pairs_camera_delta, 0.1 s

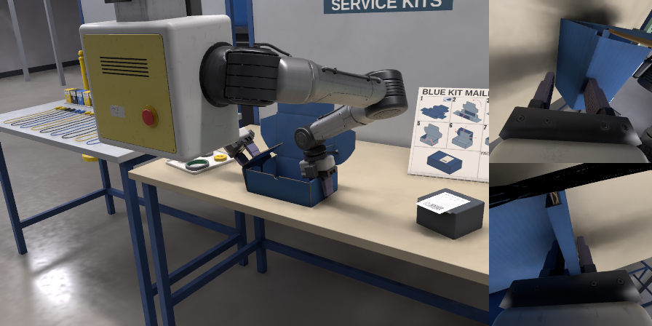R 240 85 1476, 25 95 18, 73 -7 -68, 24. L 23 -11 1635, 60 77 -21, 48 -56 -67, 52. Base. Camera 1416, -7 -94 -33

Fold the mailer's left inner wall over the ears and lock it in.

R: position x=-2 y=+11 z=-1 rotation rx=-0.3 ry=-0.2 rz=+0.1 | L: position x=+12 y=-2 z=-14 rotation rx=+1.9 ry=-1.0 rz=+2.3 grip=+1 | base forward=+0 left=+0 turn_left=+0.0
